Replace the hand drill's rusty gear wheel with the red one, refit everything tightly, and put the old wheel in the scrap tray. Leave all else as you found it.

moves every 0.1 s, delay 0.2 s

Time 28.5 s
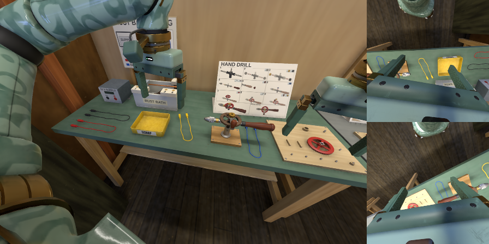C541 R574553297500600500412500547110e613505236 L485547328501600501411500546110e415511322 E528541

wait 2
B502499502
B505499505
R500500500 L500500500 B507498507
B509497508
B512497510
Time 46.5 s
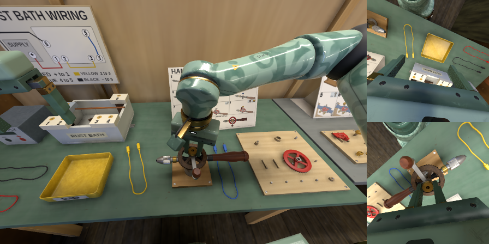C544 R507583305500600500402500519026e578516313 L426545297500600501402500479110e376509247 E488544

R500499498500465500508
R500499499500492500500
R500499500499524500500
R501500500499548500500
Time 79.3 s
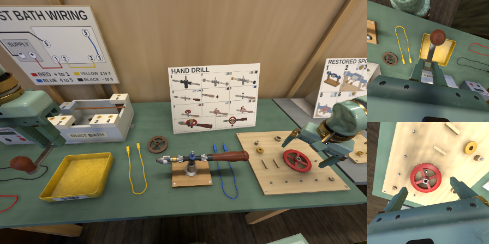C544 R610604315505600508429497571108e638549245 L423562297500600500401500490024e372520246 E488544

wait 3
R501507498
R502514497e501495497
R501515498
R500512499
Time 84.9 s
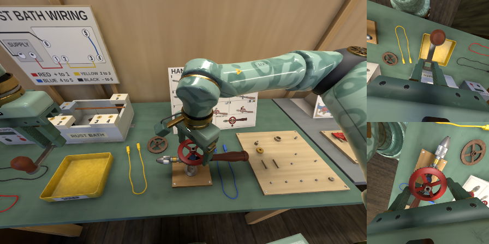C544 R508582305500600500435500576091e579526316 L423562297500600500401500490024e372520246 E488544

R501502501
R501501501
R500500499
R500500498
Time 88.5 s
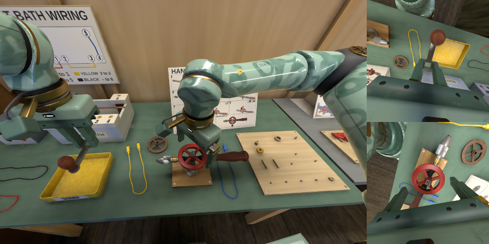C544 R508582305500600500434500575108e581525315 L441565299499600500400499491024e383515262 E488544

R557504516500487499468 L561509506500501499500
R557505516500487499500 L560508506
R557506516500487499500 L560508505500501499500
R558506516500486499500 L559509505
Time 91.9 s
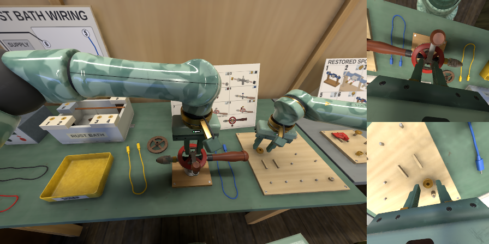C544 R580609326500600500404500527041e630539276 L508582305500600499400500494024e437520292 E488544

R499504500 L500505499
R499504500 L500505500
R500505499 L500504500
R500505499 L500504499
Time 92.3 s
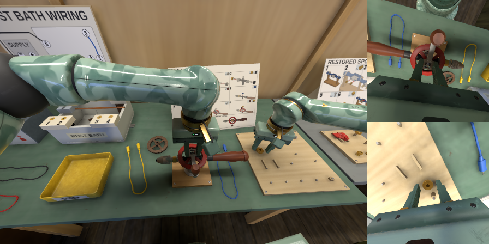C544 R580611326500600500404500527041e630539276 L508585305500600499400500494024e437522292 E488544

R500503500 L500504499
R500501500
hold
hold
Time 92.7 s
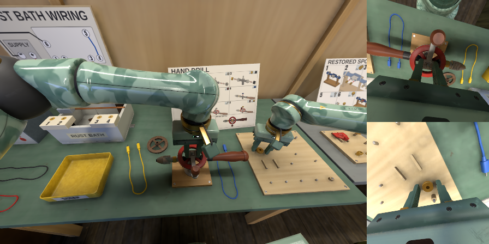C544 R580613326500600500404500527041e630539277 L508587305500600499400500494024e437523293 E488544

R500500500500500500477 L500500500503500500500
L500500500506500500500
L500499500507500500500
L500498500507500501500
L500499500505500501500
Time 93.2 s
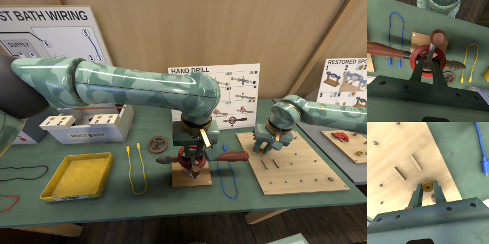C544 R580614326500600500404500527026e629539277 L508587305500600504400500494024e436522293 E488544

R500497499 L500499499502500500517
R500488499 L500499499
R500475500
R500461500
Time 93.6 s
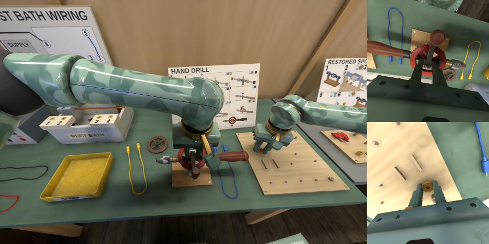C544 R580613326500600500404500527026e630539277 L508586305499599511400500494033e437520292 E488544

R499450500e503488496 L500498499
R494444498500498499500e499485500 L500489500e499495499
R486444496500495499500e496484506 L497477500e497489497
R471453492500490500500e490482516 L486469501499500500500e486483495
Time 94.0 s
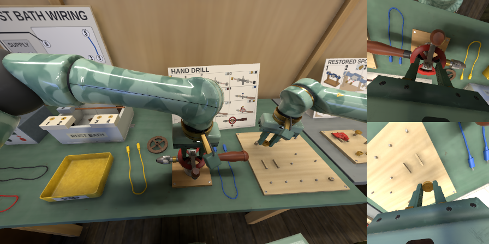C544 R580598326499600500404499527026e631536274 L508586305499599510400500494041e437520292 E488544

R456466487499485500500 L473467501498500500520
R446481484499481500500 L457474502498500500500
R441491483500480500500 L445482503498500500500
R440496482500479501500 L440488503497500500500e447500483
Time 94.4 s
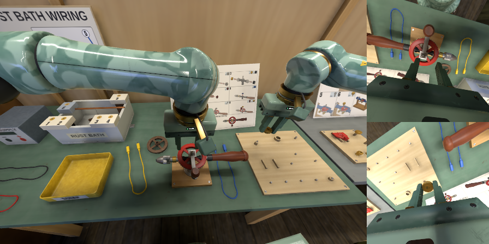C544 R571579324500600501401499516026e627529280 L504576305500600510400500494041e430514290 E488544

R440497482499479501500 L440488503496500501500e450504481
R439497482499479501490 L440489503496500501500
R439497482500479501500 L440489503497500500500
R442497482500480501500 L443489502497500500500
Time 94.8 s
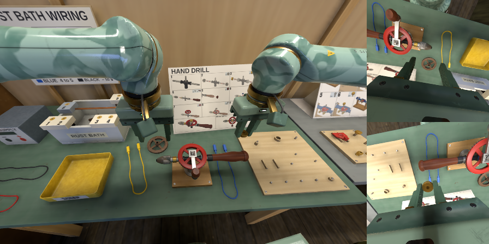C544 R544575315501600500401501483026e613522296 L478568307500600506400501494061e409513282 E488544

R446499483500481501500 L449490502497500501500
R456504486499486501500 L462493502
R466508490499491502500 L474495501498500501500
R476511492500495502500 L487497500
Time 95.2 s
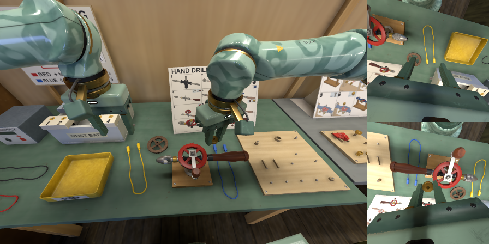C544 R522574309501600500409501458025e592517309 L457563308501600502400501494061e392514271 E488544

R483512494 L496499500
R491508497
R497503499
hold
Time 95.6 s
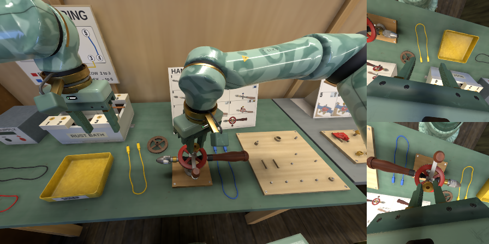C544 R508578305500600500415500447025e580519314 L447562308500600500400500494061e388514267 E488544

hold
hold
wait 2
R500502500
R501505500500500499500
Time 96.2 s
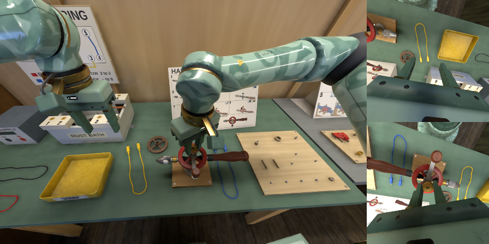C544 R507579304499600500415500447025e579520314 L447562308500600500400500494061e388514267 E488544

R501507500
R500506500500504500500
R500503499500525500500
R500501499500547500500
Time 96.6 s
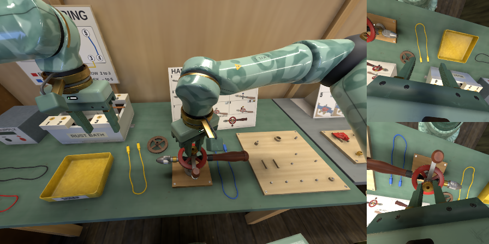C544 R508582305500600500415500448025e579521314 L447562308500600500400500494061e388514267 E488544

R500500499500558500500
R500500499499560500500
R500500499499560500500
R500500499500560500500
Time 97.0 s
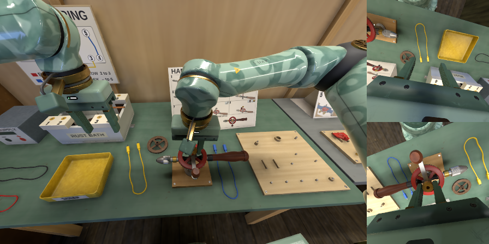C544 R507582305500600500400500502025e579524315 L447562308500600500400500494061e388514267 E488544

R500500499500560500500
R500500499500561500500
R500500499500560500500
R500500499500560501500
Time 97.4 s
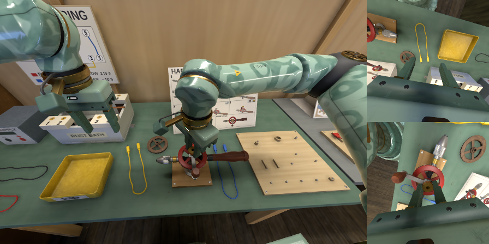C544 R507582305500600500449500586025e579528316 L447562308500600500400500494061e388514267 E488544

R500500499500560501500
R500500499500561500500
R500500499500560500500
R500500500499560501500
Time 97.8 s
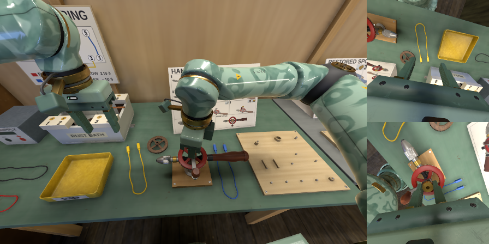C544 R507582305500600500525500597025e579534317 L447562308500600500400500494061e388514267 E488544

R500500500499560500500e498520501
R500500500500560500500
R500500500500560500500
R500500500500561500500
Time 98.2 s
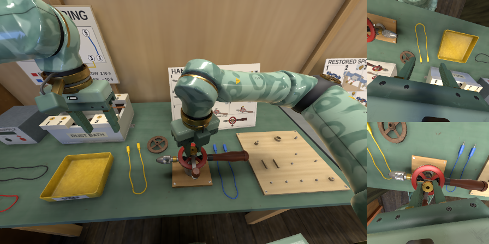C544 R507582305500600500595500531025e578540317 L447562308500600500400500494061e388514267 E488544

R501500500500560501500
R501500500500560501500e500507499
R501500500500560500500e500502499
R501500500500560500500e500501500
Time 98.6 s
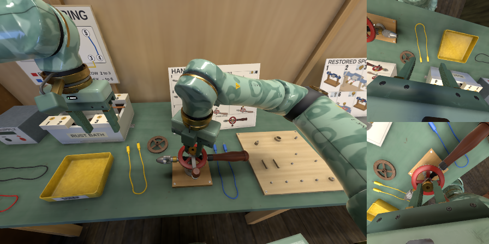C544 R508582305500600500583500444025e576547317 L447562308500600500400500494061e388514267 E488544

R501500500500560500500e501500500
R501500500500556500500
R501500499500535500500
hold
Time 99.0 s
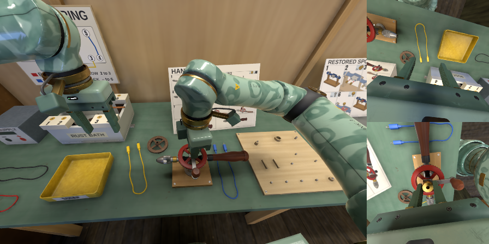C544 R508583305500600500519500402025e576548317 L447562308500600500400500494061e388514267 E488544

R501500500500502500500
hold
R501500500500499500510
R501500500500499500509
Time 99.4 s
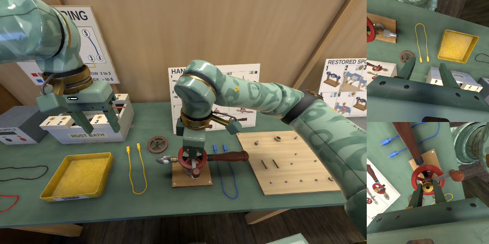C544 R507583305500600500487500401025e575550317 L447562308500600500400500494061e388514267 E488544

R501500499500495500500
R500500499500474500500
R500500499500452500500
R500499499500441500500
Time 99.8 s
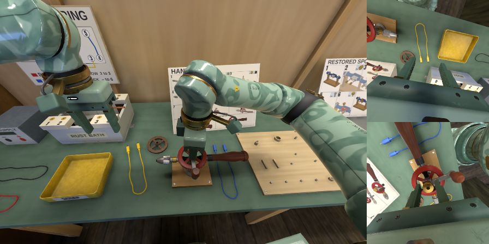C544 R508583305500600500494500400034e576550317 L447562308500600500400500494061e388514267 E488544

R500499499500440500500
R500499500500441500500
R500499500500441501500
R500499499500440501500
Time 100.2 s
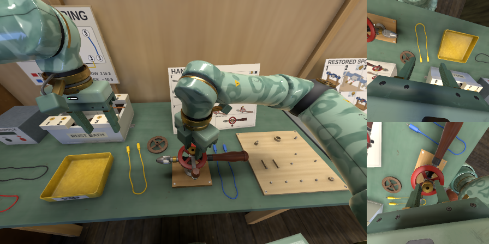C544 R508583305501600500572500431034e577543317 L447562308500600500400500494061e388514267 E488544

R500499499500439500500
R500499500501439500500
R500499500501440500500
R500500499500441500500
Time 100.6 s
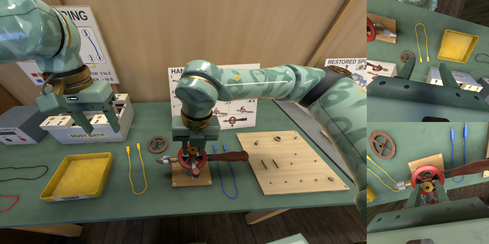C544 R507583305500600500599500514034e578535317 L447562308500600500400500494061e388514267 E488544

R500500499500440500500
R500499499500440500500
R501499499500440500500
R500499500500440500500
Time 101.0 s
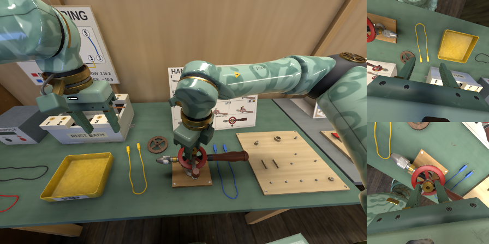C544 R507583305500600500551500586034e579529316 L447562308500600500400500494061e388514267 E488544

R500499500500441500500
R500499499500440500500
R500499499500439501500
R500499500500440500500e501495499
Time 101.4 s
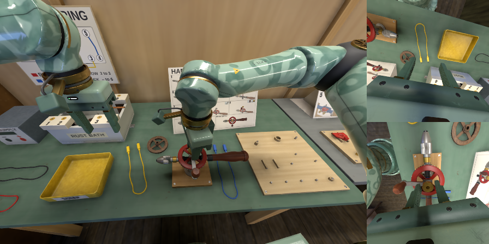C544 R507583305500600500465500594034e579523315 L447562308500600500400500494061e388514267 E488544

R501499500500441500500
R500500500500439500500
R500500499500439500500
R500499499500441500500
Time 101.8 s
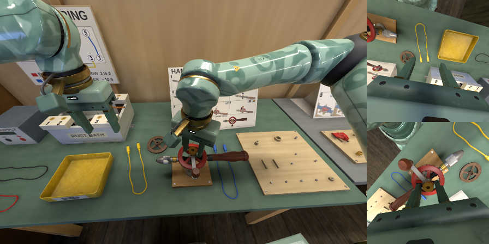C544 R508582305500600500409500542034e579520314 L447562308500600500400500494061e388514267 E488544

R500499499500445500500
R500499500500464500500
R500500500500488500483
hold
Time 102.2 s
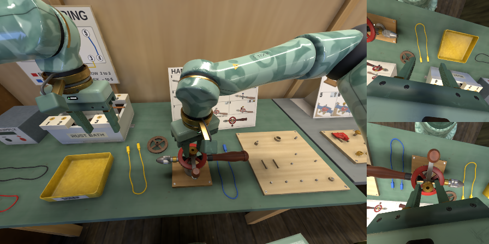C544 R507582305500600500410500457034e578516313 L447562308500600500400500494061e388514267 E488544

R500499499500505500500
R500499499500526500500
R500500499500548500500
R500500499500558500500
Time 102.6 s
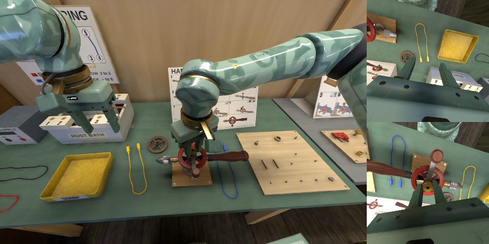C544 R507583305500600500414500449025e578516313 L447562308500600500400500494061e388514267 E488544

R501500499500560500500
R501500499500561500500
R501500499500560500500
R501500499500560500500
